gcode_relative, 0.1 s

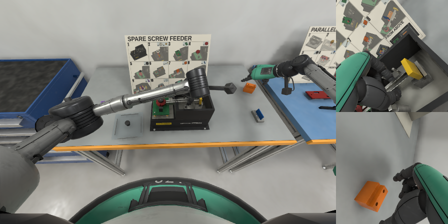R 624 -478 970, 47 -32 -82, 40 91 -12, 63, tips 15 -7 124, 15 100 126, 6 43 74, -10 40 66, -21 39 59. L 442 -89 1016, 5 4 -100, -100 5 -4, 3, tips 16 -34 124, 16 -60 125, 7 -45 63, -10 -43 56, -22 -42 50. Base. Head 0 52. Camera 87 0 1414, 59 0 -80, 0 -100 0

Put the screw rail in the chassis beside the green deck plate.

T2 G91 G1 X0.6 Y-1.0 Z-0.8 A1.1 B-0.2 C0.0 S0.0
